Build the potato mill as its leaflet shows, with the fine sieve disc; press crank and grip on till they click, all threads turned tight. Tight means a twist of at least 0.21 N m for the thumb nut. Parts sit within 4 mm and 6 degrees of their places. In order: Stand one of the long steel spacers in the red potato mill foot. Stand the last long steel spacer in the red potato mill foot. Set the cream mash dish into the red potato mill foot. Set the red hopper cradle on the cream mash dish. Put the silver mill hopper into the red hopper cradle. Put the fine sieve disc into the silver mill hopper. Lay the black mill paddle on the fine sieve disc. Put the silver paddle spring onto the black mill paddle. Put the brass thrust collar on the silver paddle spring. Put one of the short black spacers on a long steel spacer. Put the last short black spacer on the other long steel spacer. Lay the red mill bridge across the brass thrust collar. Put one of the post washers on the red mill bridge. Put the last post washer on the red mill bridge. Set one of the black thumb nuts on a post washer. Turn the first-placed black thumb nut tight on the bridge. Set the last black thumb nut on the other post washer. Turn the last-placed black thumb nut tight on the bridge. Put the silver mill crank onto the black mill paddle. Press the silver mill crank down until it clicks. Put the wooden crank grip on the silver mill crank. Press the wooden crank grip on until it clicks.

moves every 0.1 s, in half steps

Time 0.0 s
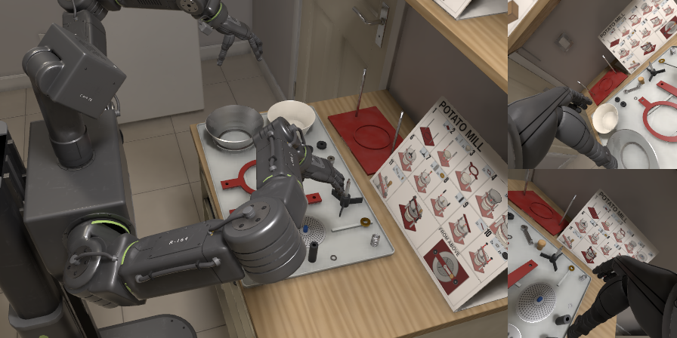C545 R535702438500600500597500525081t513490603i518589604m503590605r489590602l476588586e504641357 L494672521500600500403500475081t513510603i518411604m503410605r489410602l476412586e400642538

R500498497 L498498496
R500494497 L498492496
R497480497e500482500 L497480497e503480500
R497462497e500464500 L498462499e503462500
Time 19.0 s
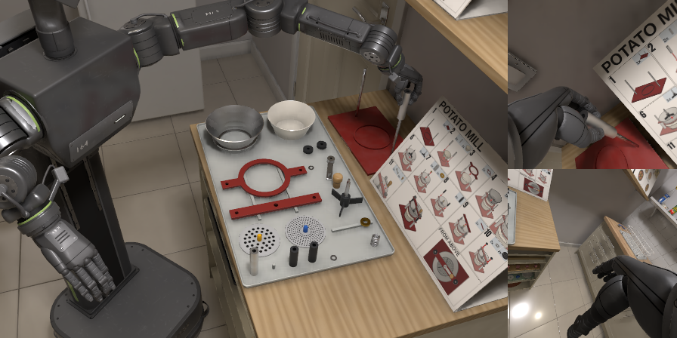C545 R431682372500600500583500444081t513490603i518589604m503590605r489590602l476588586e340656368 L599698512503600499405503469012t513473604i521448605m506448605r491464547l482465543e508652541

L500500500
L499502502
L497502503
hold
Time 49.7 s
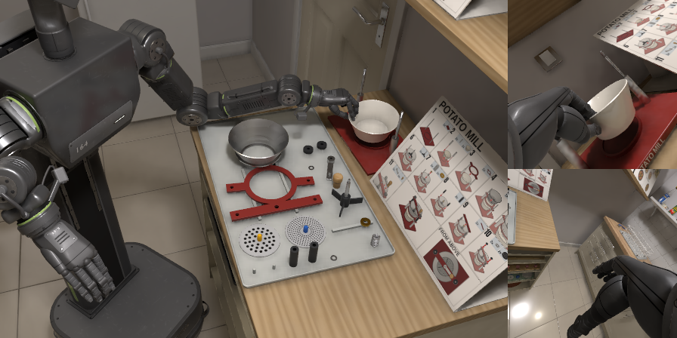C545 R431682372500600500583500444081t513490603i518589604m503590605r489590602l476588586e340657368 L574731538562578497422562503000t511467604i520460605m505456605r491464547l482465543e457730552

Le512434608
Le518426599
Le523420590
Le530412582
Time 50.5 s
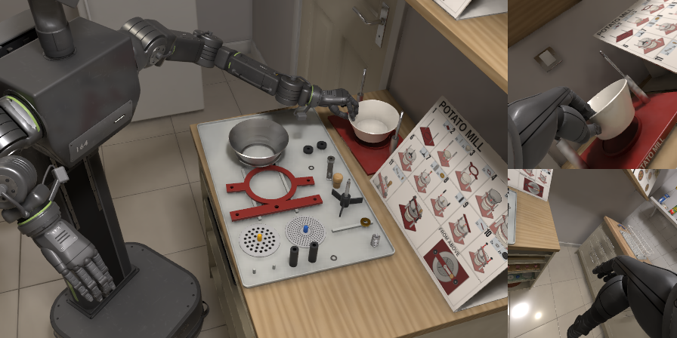C545 R431682372500600500583500444081t513490603i518589604m503590605r489590602l476588586e340656368 L574732538562578497422562504000t511467604i520460605m505456605r491464547l482465543e467699582

L498496499e560380524
Lt511463476m499519487e551398511
L498496501
hold
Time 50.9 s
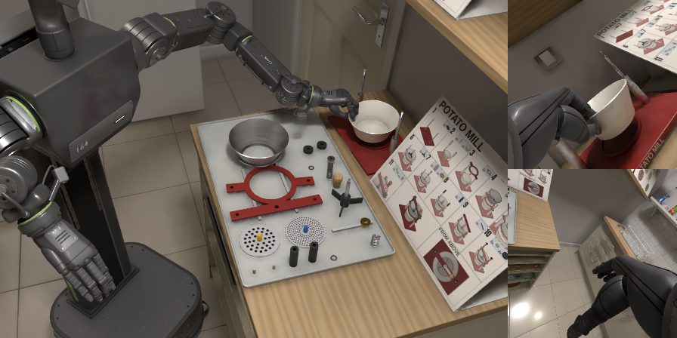C545 R432682372500600500583500444081t513490603i518589604m503590605r489590602l476588586e340656368 L574732538562578496422562504000t511467604i520460605m505456604r491464547l482465543e476682585

hold
hold
L498496499500500500500
hold
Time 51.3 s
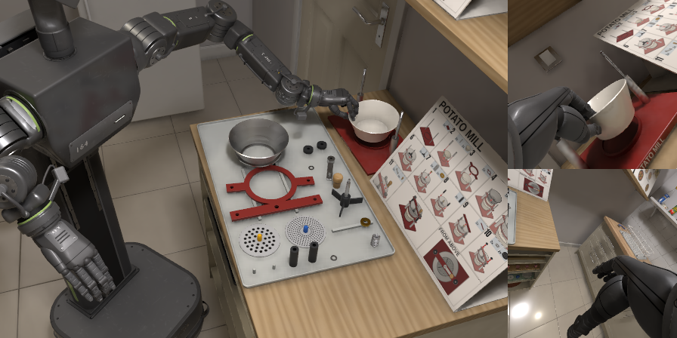C545 R431682372500600500583500444081t513490603i518589604m503590605r489590602l476588586e340657368 L574732538562578497422562504000t511467604i520460605m505456604r491464547l482465543e476681585

L501500502499496504500
L503504503498492508500
L508508507497488512500
L513510506497486516500
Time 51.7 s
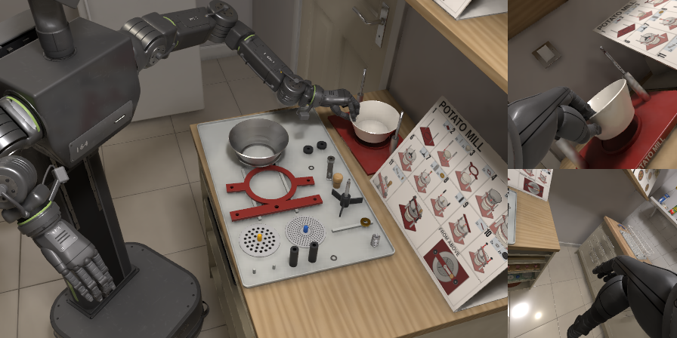C545 R432682372500600500583500444081t513490603i518589604m503590605r489590602l476588586e340656368 L575733539559581498419559500000t511467604i520460605m505456604r491464547l482465543e477682584

L513508506498486514500
L507504504498490512500
L501502502498494506500
L499498502
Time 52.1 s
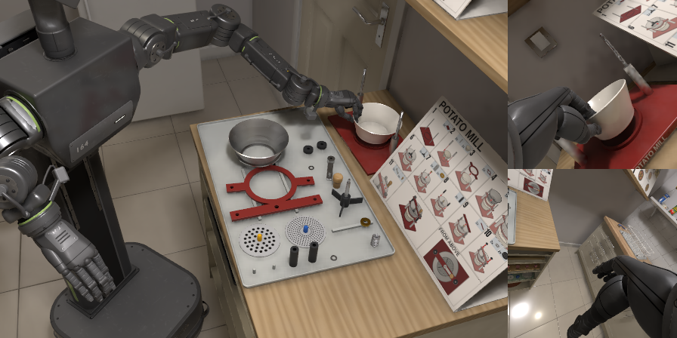C545 R432682372500600500583500444081t513490603i518589604m503590605r489590602l476588586e340656368 L577735539552586501415552493000t512467604i520460605m505456604r491464547l482465543e479683583

hold
hold
hold
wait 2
L496496501
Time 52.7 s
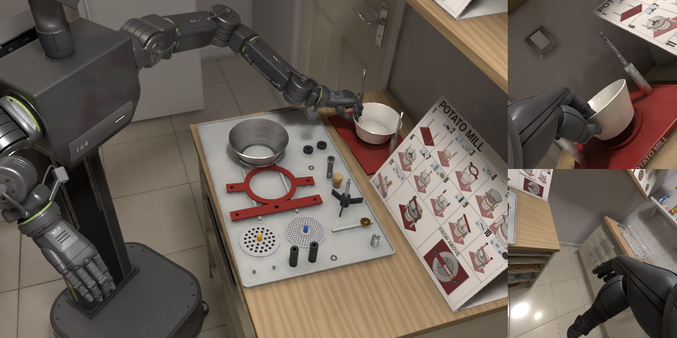C545 R432682372500600500583500444081t513490603i518589604m503590605r489590602l476588586e340657368 L577735540552586501415552493000t512467604i520460605m505456604r491464547l482465543e479683583

L494496500
Lt512463475
hold
L498496499
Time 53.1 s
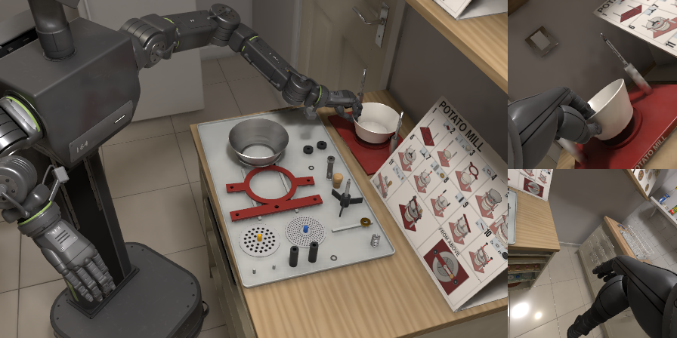C545 R432682372500600500583500444081t513490603i518589604m503590605r489590602l476588586e340657368 L576735540552586501415552493000t513467604i520459605m505456604r491464547l482465543e479683583

hold
hold
L499500498504500501500
L499502496506500502500
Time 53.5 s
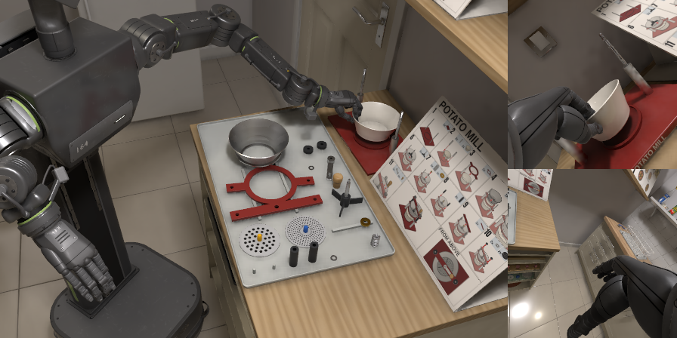C545 R432682372500600500583500444081t513490603i518589604m503590605r489590602l476588586e340657368 L577735539551586502414551494000t514467604i520458605m505457604r491464547l482465543e479683583

L499504496t509463475i493521489m499517488
L499504498
L496506499
L498506499
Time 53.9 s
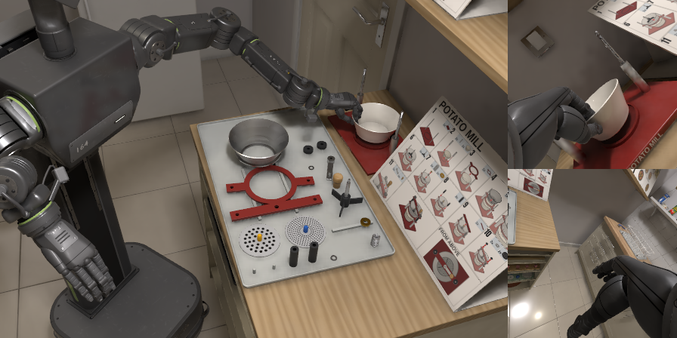C545 R432682372500600500583500444081t513490603i518589604m503590605r489590602l476588586e340657368 L577736539551586503414551494000t513467604i520459605m505457604r491464547l482465543e479685582

L498508499
L500508500
L498510501500500494500
L496510501501500490500
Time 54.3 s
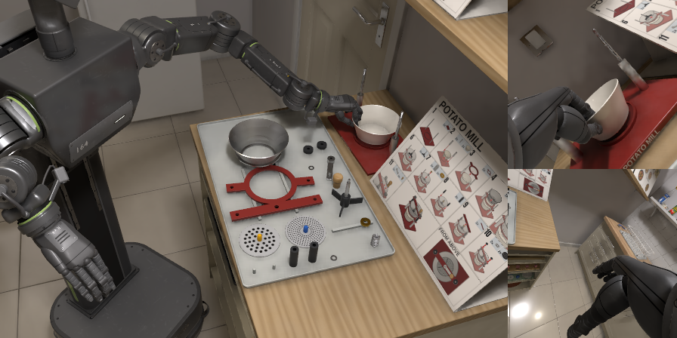C545 R432682372500600500583500444081t513490603i518589604m503590605r489590602l476588586e340657368 L577738539551586503414551494000t513467604i520459605m505457604r491464547l482465543e479688581

L494510500502500486500
L494508500501500490500
hold
hold
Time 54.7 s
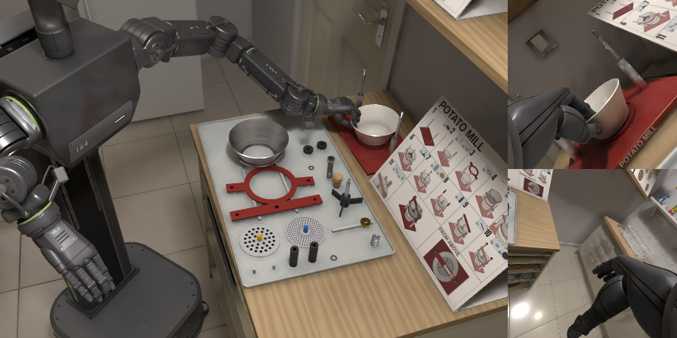C545 R431682372500600500583500444081t513490603i518589604m503590605r489590602l476588586e340656368 L577740539556582504418557495000t513467604i520459605m505457604r491464547l482465543e477691581

hold
L498494501
L498490501
L498486501
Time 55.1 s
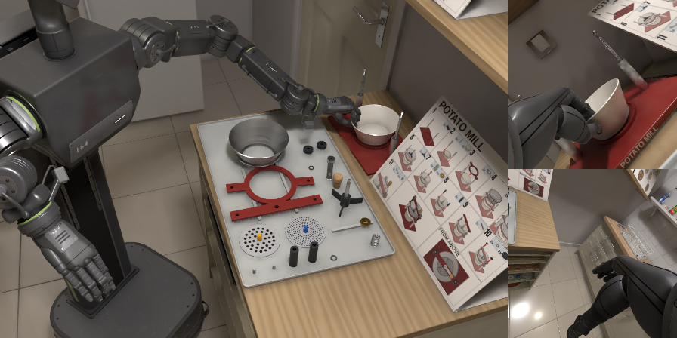C545 R432682372500600500583500444081t513490603i518589604m503590605r489590602l476588586e340656368 L577739539556582504418557495000t513467604i520459605m505457604r491464547l482465543e477691581

L498486499
hold
hold
hold
Lt508463475i493520489m499516489
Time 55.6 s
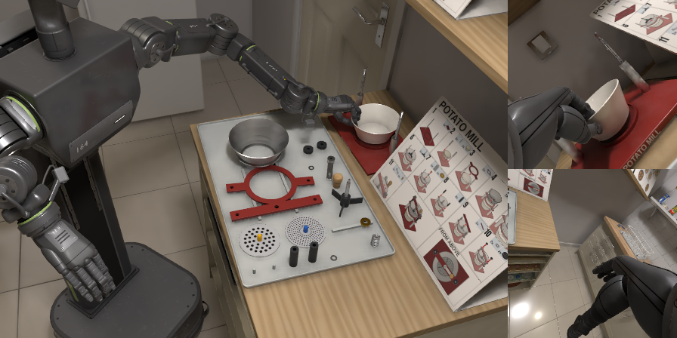C545 R432682372500600500583500444081t513490603i518589604m503590605r489590602l476588586e340657368 L577738539556583504418556495000t513467604i520459605m505457604r491464547l482465543e477690581

hold
hold
L499492498498500506500
L499486496498500512500
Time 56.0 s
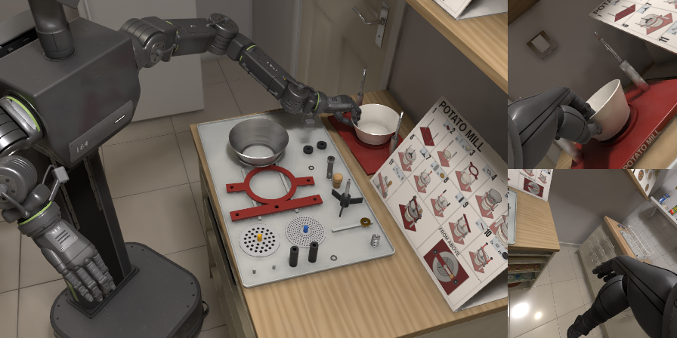C545 R432682372500600500583500444081t513490603i518589604m503590605r489590602l476588586e340657368 L577738539555583504417556495000t513467604i521459605m505457604r491464547l482465543e477689581

L500482494499500516500
L500484494499500516500
hold
hold
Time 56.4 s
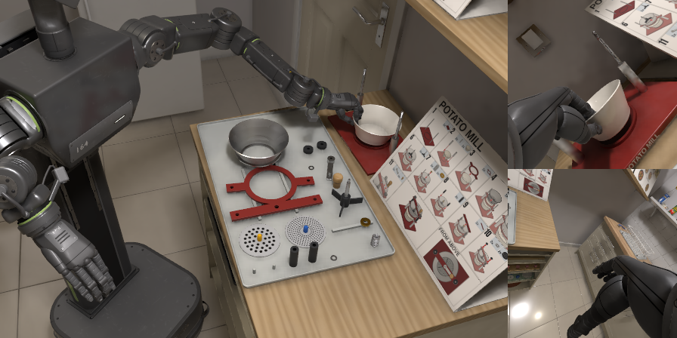C545 R432682372500600500583500444081t513490603i518589604m503590605r489590602l476588586e340657368 L577736538547588503412547494000t513467604i521459605m505457604r491464547l482465543e480685581

hold
L496496501
hold
hold
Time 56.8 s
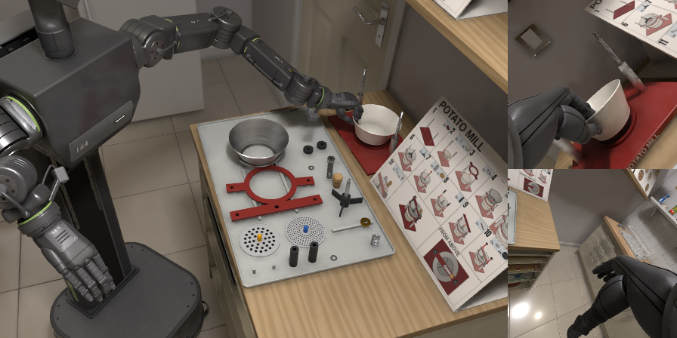C545 R432682372500600500583500444081t513490603i518589604m503590605r489590602l476588586e340657368 L577736538547588503412547494000t513467604i521459605m505457604r491464547l482465543e480684581

hold
L498502501
L498506501499500496500
L500510500
L500508500
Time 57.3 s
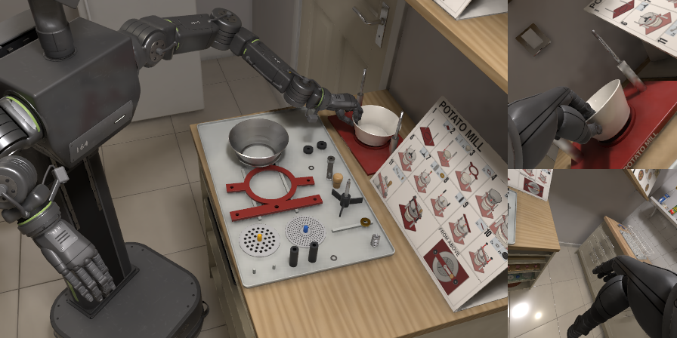C545 R432682372500600500583500444081t513490603i518589604m503590605r489590602l476588586e340657368 L577737538548588503412548494000t513467604i521459605m505457604r491464547l482465543e479686581

L500510500502500494500
L496510501501500490500
L494512500502500486500e490520497
L492508500500500487500e492516498
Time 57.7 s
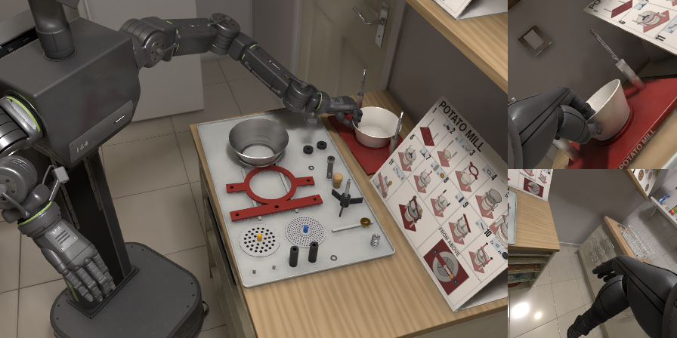C545 R432682372500600500583500444081t513490603i518589604m503590605r489590602l476588586e340656368 L577739538552585503415552495000t513467604i521459605m505457604r491464547l482465543e478689581

L494504500
hold
hold
L498498499500500500500
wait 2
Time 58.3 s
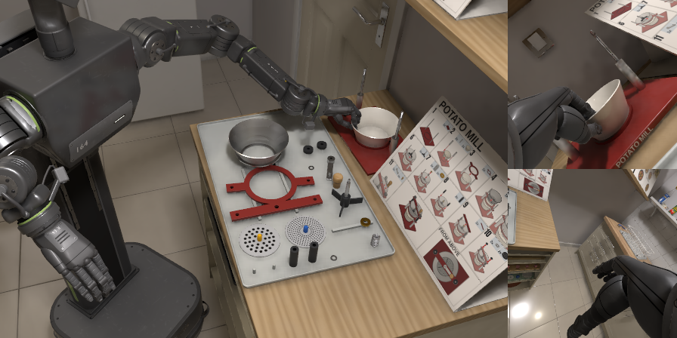C545 R431682372500600500583500444081t513490603i518589604m503590605r489590602l476588586e340656368 L576740538554584503416555495000t513467604i521459605m505457604r491464547l482465543e478690580

L498496501t504479490i496511495m500508495
Lt500501500i500501500m500501500
Li500499500m500499500
L496494499t500501500i499498500m498498500
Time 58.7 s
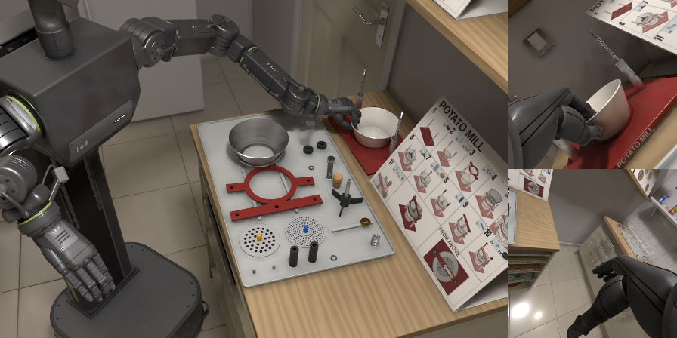C545 R431682372500600500583500444081t513490603i518589604m503590605r489590602l476588586e340656368 L576740538554584503416554495000t513470604i522458605m506456605r491464547l482465543e478690580

L489482495t500500499i499498500m499498499
L483468487499502502500t500501499i500495501m499497500
L475450465502508507500t500507500i501486500m500491501r500502502l500501503
L467442442502516513500t500514500i500478497m500486501r500503503
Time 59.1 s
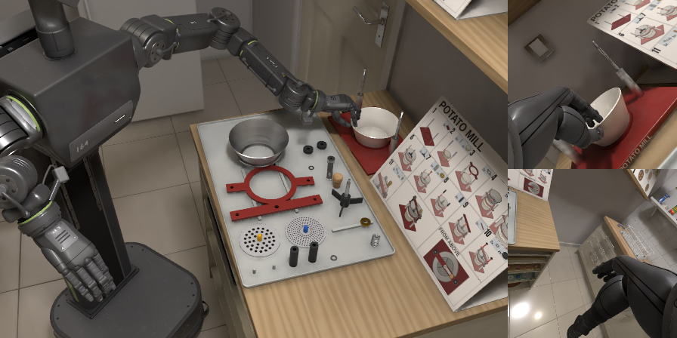C545 R431682372500600500583500444081t513490603i518589604m503590605r489590602l476588586e340656368 L573734534552585502415552497011t512474604i521451607m505450605r491465548l481465544e478685582

L463438420502524521500t500510501i499484498m501489501r500501505l501502505
L461438407502528528500t500504500i499492499r500500503l500500503
L461440401504532530500r500500502
L461444399504534530500i500502501m500499500r500500502l500500501
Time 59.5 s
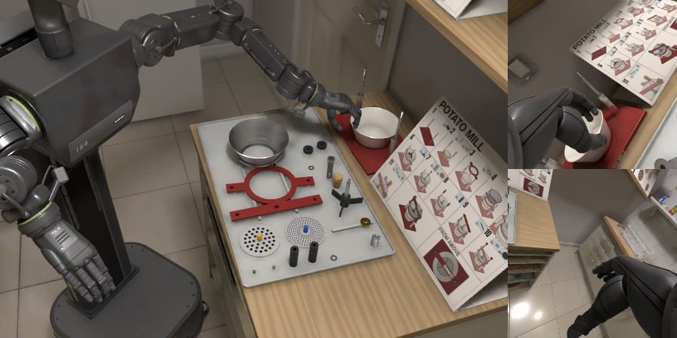C545 R431682372500600500583500444081t513490603i518589604m503590605r489590602l476588586e340656368 L566723517538593497408538513028t512481604i520439605m505441605r491466552l481466547e482678582

L464448397502532528500l500500501
L465456400501528523500r500500502
L470470418499520516500r500500502l501500501
L478486441499512510500
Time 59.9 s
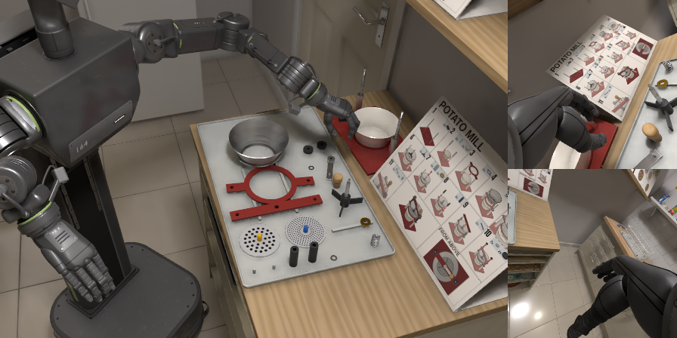C545 R431682372500600500583500444081t513490603i518589604m503590605r489590602l476588586e340656368 L560717501524597493407525528028t512481604i520441605m505441605r491466554l482466549e487684575

L487496467
Lr500500501l500501501
hold
hold
hold
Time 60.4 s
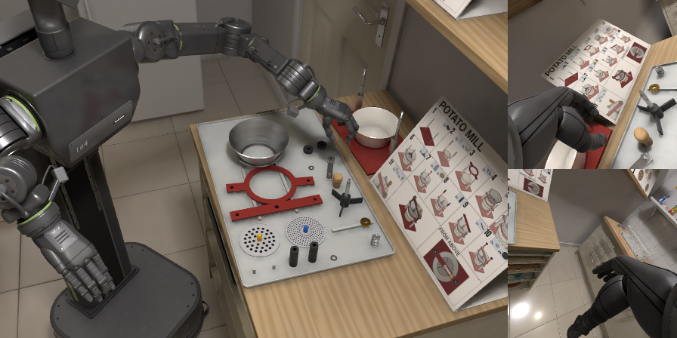C545 R431682372500600500583500444081t513490603i518589604m503590605r489590602l476588586e340656368 L559717498523597492407524529028t512481604i520441605m505441605r492466556l482467550e488687573

hold
hold
hold
L499500504
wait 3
B500500501
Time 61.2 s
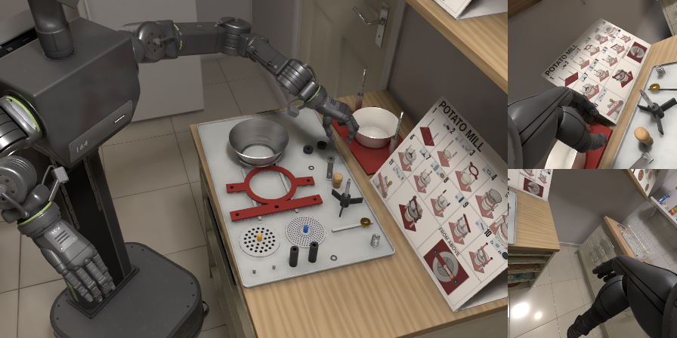C545 R431682372500600500583500444081t513490603i518589604m503590605r489590602l476588586e340656368 L559717498523597492407524529028t512481604i520441605m505441605r492466556l482467550e488686573

B497504509
B492510524
B487516541
B484520555
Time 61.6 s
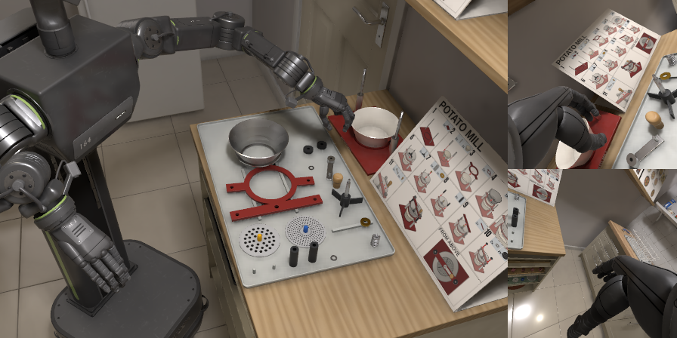C545 R439682378500600500587500450081t513490603i518589604m503590605r489590602l476588586e348657370 L557716513523597495406524523028t512481604i520441605m505441605r492466556l482467550e481686585

B481524563
B479525566
B480524564
B482521557
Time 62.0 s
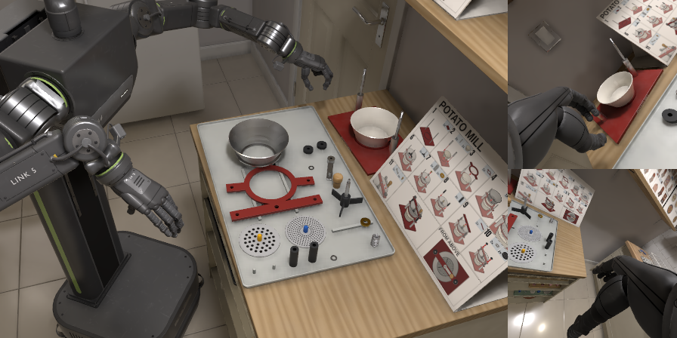C545 R458681405500600500595500468081t513490603i518589604m503590605r489590602l476588586e370657377 L548717561524597498403524504028t512481604i520441605m505441605r492466556l482467550e459686614

B486517545
B491512530
B496505514
hold
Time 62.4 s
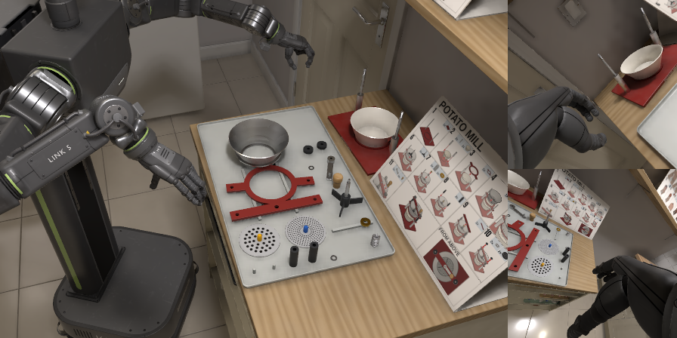C545 R465681420500600499597500477081t513490603i518589604m503590605r489590602l476588586e381656383 L539717583524597501403524494028t512481604i520441605m505441605r492466556l482467550e446687627

hold
hold
hold
hold
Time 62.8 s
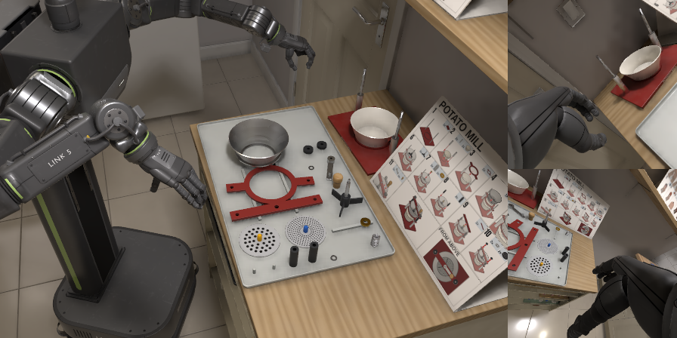C545 R465682418500600500597500477081t513490603i518589604m503590605r489590602l476588586e381656383 L540717581524597501403524494028t512481604i520441605m505441605r492466556l482467550e446686627

hold
hold
hold
E493501
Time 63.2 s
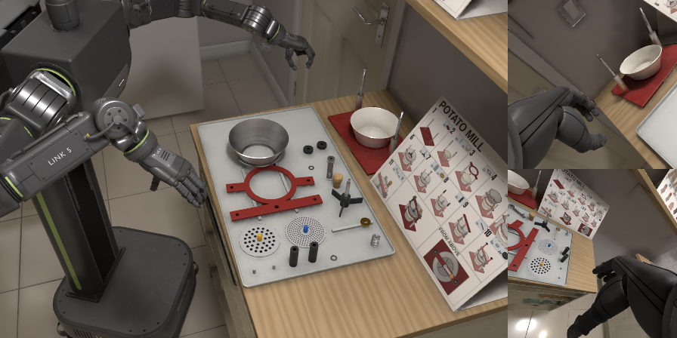C545 R465682418500600500597500477081t513490603i518589604m503590605r489590602l476588586e381656383 L540717582524597501403524494028t512481604i520441605m505441605r492466556l482467550e446687627

E471502
E440504
E413505
E403506
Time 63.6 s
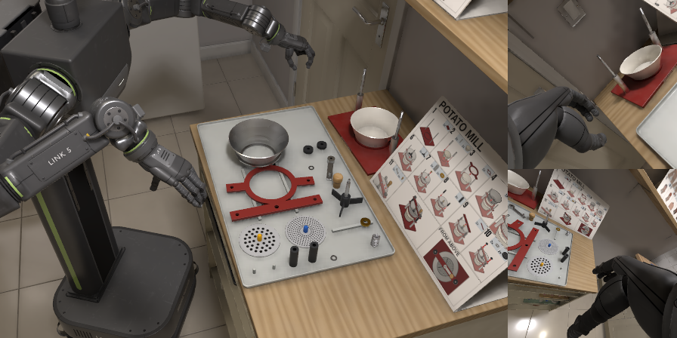C545 R465682418500600500597500477081t513490603i518589604m503590605r489590602l476588586e381656383 L539717582524597501403524494028t512481604i520441605m505441605r492466556l482467550e446686627

E415505
E445503
hold
hold
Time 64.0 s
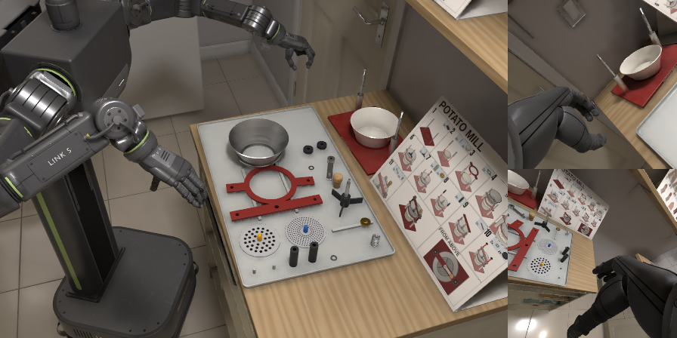C545 R465682418500600500597500477081t513490603i518589604m503590605r489590602l476588586e381656383 L539717582524597501403524494028t512481604i520441605m505441605r492466556l482467550e446686627

hold
hold
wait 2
L490500486500506502500t500498500i500501500m500501500
L480502469502516502500t501493499i500504499m500504499r500500499
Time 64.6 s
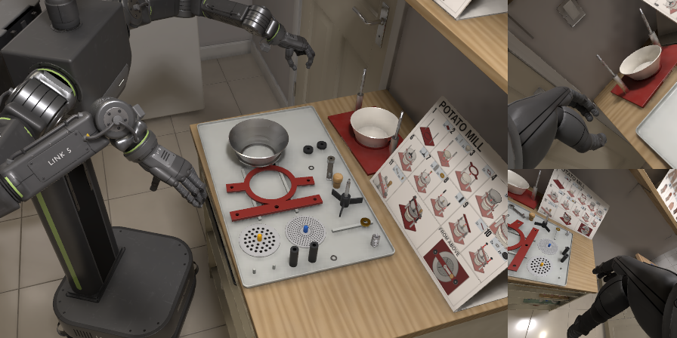C545 R465682418500600500597500477081t513490603i518589604m503590605r489590602l476588586e381656383 L539717581524597501403524495027t512481604i520441605m505441605r492466556l482467550e446686627

L469504447503526505500t500499500i500501500m500501500r501500500
L462506430505534507500t501492498i499505499m500504499r500500499
L455508417505540511500t500502501i500499501m500499501r500500501
L452508410505544511500
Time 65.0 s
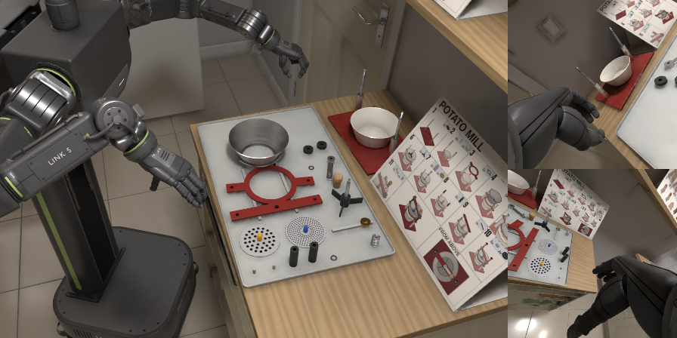C545 R465682418500600500597500477081t513490603i518589604m503590605r489590602l476588586e381656383 L533718570520598499403520515018t513475603i519445605m505444605r492466555l482467550e447687626

L451508408505544511500
L451508408503544510500i500499500m500499500
L451508408503544510500
L449508408505546511500
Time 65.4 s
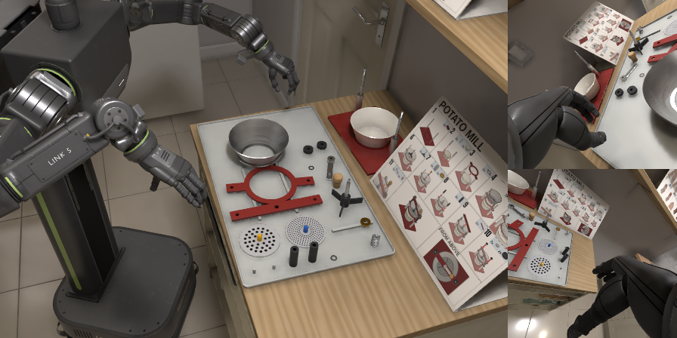C545 R465682418500600500597500477081t513490603i518589604m503590605r489590602l476588586e381656383 L525720555514599498408514538024t513479605i520442606m505442605r492466556l482467550e451691622

L449508408505546511500
L451508408505546511500
L451508408503544510500
L452510410503544510500e543516456
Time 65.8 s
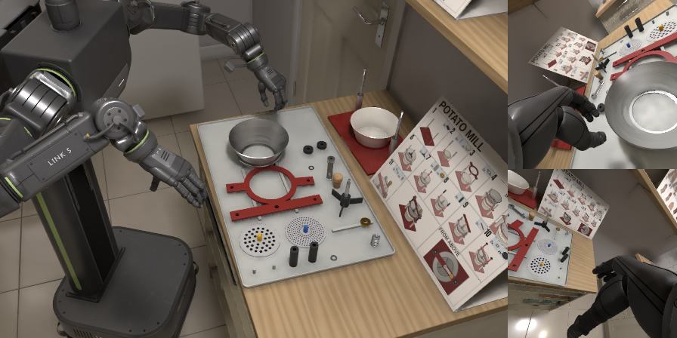C545 R465682418500600500597500477081t513490603i518589604m503590605r489590602l476588586e381656383 L514722536506600499424506565024t513479605i520442606m505442605r492466556l482467550e457696615

L455526417503540510500e538508461
L462544430503534508500e529512464
L472562454503524507500e510524473
L483570475
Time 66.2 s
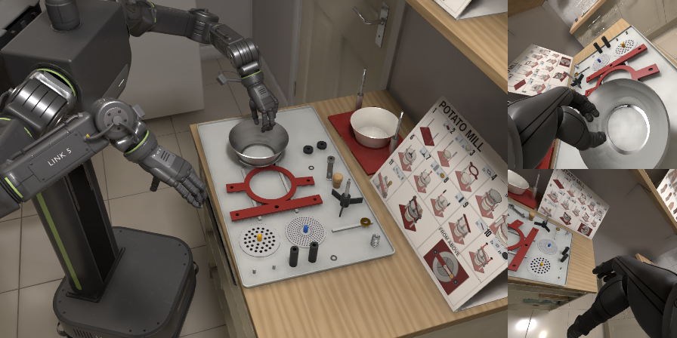C545 R465682418500600500597500477081t513490603i518589604m503590605r489590602l476588586e381656383 L507729523500600500440500580024t513479605i520442606m505442605r492466556l482467550e462699608

L493572491
L496570499
L498568502e477532493
L499564506
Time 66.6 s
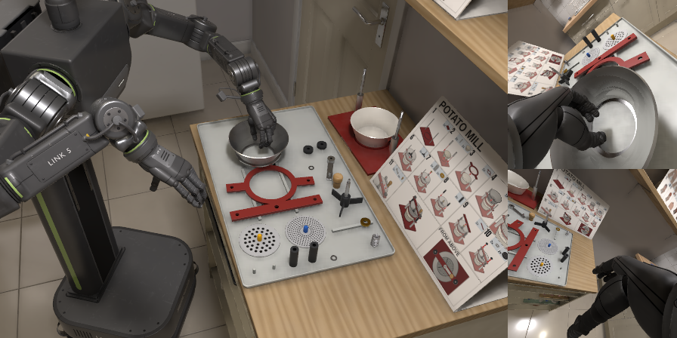C545 R465682418500600500597500477081t513490603i518589604m503590605r489590602l476588586e381656383 L506742522500600500442499581024t513479605i520442606m505442605r492466556l482467550e459704607

L499546518
L502524531
L502508541
L506500545
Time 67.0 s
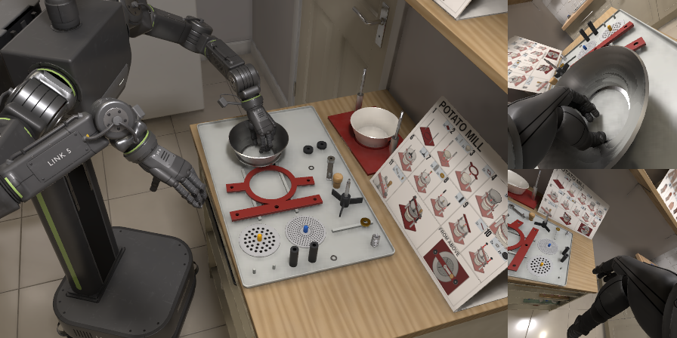C545 R465682418500600500597500477081t513490603i518589604m503590605r489590602l476588586e381656383 L507748526500600500442499581024t513478605i520442606m505442605r492466556l482467550e456705609

L510500546t499501500
L514500544
L522500544t499502500
L530498541
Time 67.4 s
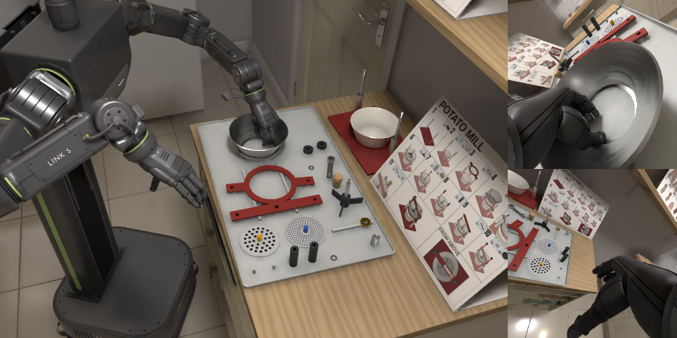C545 R465682418500600500597500477081t513490603i518589604m503590605r489590602l476588586e381656383 L510748534500600500442499581024t513479605i520442606m505442605r492466556l482467550e454701614

L537498540
L539498538
L539500538l501500500
L539500538
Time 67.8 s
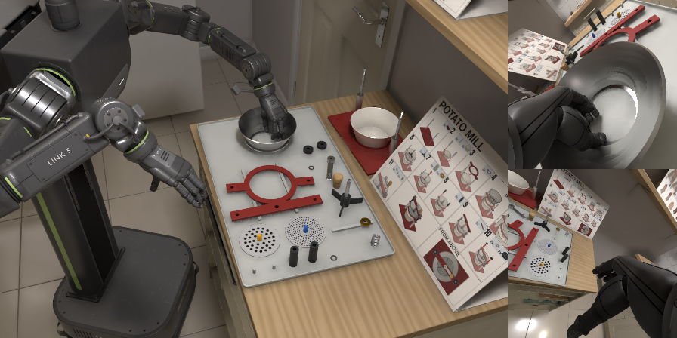C545 R465682418500600500597500477081t513490603i518589604m503590605r489590602l476588586e381656383 L517748540500600500442499581025t513480605i520442606m505442605r492466556l482467550e455699615

L539500536
L539498536r500500499l500500501
L539498536t500499500
L539498536
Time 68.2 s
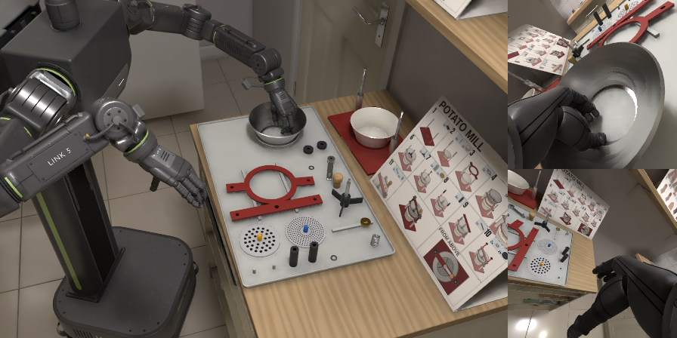C545 R465682418500600500597500477081t513490603i518589604m503590605r489590602l476588586e381656383 L524748547500600500442500581025t513480605i520442606m505442605r492466556l483467550e456698615

L539500538
L537498536
L532496529
L522492517
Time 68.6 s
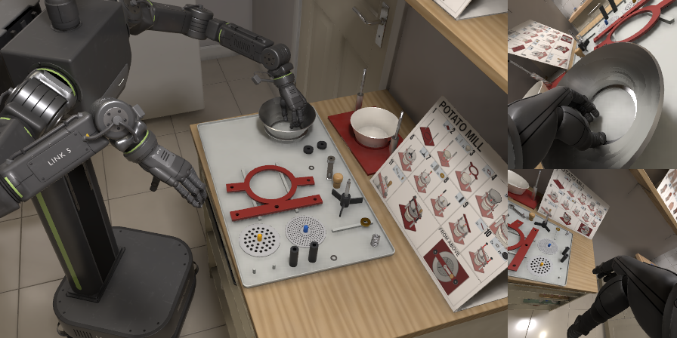C545 R465682418500600500597500477081t513490603i518589604m503590605r489590602l476588586e381656383 L531748553500600500442500581025t513479605i520442606m505442605r492466555l483467551e458697613

L506478503
L494460489
L488438484
L488424486l500500499
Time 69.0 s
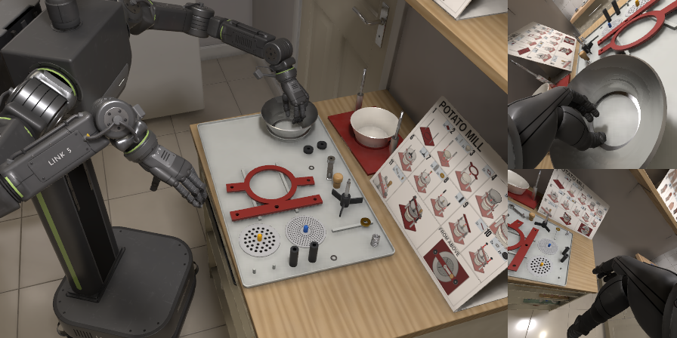C545 R465682418500600500597500477081t513490603i518589604m503590605r489590602l476588586e381656383 L532742552500600500442500581025t513479605i520442606m505442605r492466555l482467551e459696614

L491426493
L493440495
L496462497
hold
